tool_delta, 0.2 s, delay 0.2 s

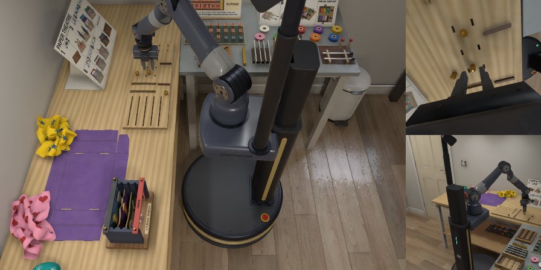R -264 1228 1223, 0 100 0, 100 0 -2, 30. Base. Camera 1293, 0 83 56, 100 0 0

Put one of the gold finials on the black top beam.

R499499511500501499500 B500500500
